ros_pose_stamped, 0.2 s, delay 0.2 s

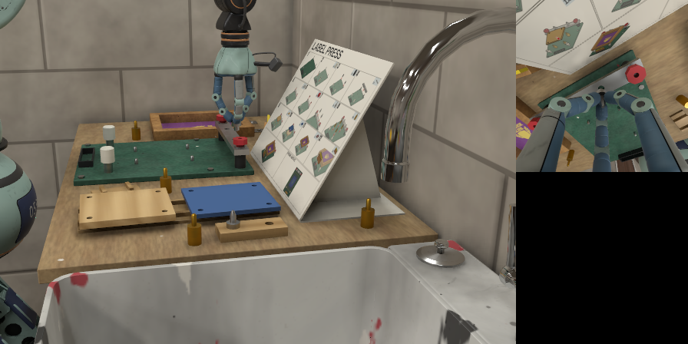R 488 81 109, 0 -1 -100, -87 -50 0, 7, tips 0 -11 146, 11 6 147, -10 5 147. Base. Camera 266 -1184 391, 20 93 -30, 98 -21 1
pose: {position: {x: 0.4878, y: 0.0810, z: 0.1092}, orientation: {x: 0.866, y: -0.500, z: 0.001, w: 0.003}}
gripper: {position: 0.0072}
thumb: {thumb_x: 0.0000, thumb_y: -0.0109, thumb_z: 0.1455}
index: {index_x: 0.0108, index_y: 0.0061, index_z: 0.1468}
middle: {middle_x: -0.0102, middle_y: 0.0053, middle_z: 0.1466}
base: {forward: 0.0000, left: 0.0000, turn_left: 0.000}

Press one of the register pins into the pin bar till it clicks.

pose: {position: {x: 0.4877, y: 0.0830, z: 0.0979}, orientation: {x: 0.866, y: -0.500, z: 0.000, w: 0.000}}
gripper: {position: 0.0000}
thumb: {thumb_x: 0.0000, thumb_y: -0.0046, thumb_z: 0.1425}
index: {index_x: -0.0002, index_y: -0.0001, index_z: 0.1407}
middle: {middle_x: 0.0010, middle_y: -0.0006, middle_z: 0.1404}
